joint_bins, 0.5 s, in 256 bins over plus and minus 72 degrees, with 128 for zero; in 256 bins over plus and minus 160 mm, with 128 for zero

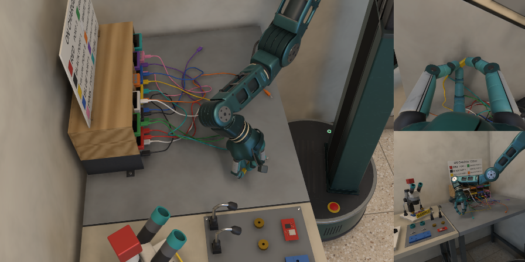R joints -58 36 55 35 -115 65, 268 404 43, -2 -4 -100, 100 4 -2, 11, tips 0 -8 153, 19 11 155, -9 5 153. Torso joints 682. Base. Camera 245 1081 1058, 13 -61 -78, -99 -14 -6

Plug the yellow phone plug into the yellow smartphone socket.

128 128 128 128 128 128 0 128 128 128 128 128 128 128 128 128 145 128 128 128
